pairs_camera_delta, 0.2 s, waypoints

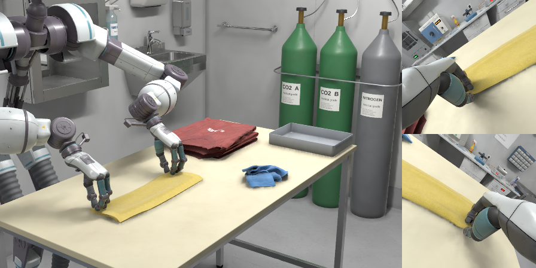R -327 218 1817, 7 97 23, 79 9 -61, 11, tips 22 42 153, 30 75 155, 6 73 154. L -112 129 2111, 8 97 25, -84 -7 53, 10, tips 21 -41 154, 30 -72 155, 6 -72 154. Base. Camera 764, 0 -96 -29

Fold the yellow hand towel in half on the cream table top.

R: position x=+2 y=+3 z=-1 rotation rx=+0.1 ry=+0.0 rz=+0.2 grip=-8 thumb thumb_x=+0 thumb_y=+3 thumb_z=+0 index index_x=+0 index_y=-5 index_z=+0 middle middle_x=+0 middle_y=-5 middle_z=+0 | L: position x=+1 y=+3 z=+0 rotation rx=+0.3 ry=-0.1 rz=+0.3 grip=-8 thumb thumb_x=+0 thumb_y=-4 thumb_z=-1 index index_x=+0 index_y=+1 index_z=-1 middle middle_x=+0 middle_y=+5 middle_z=+0 | base forward=+0 left=+0 turn_left=+0.0
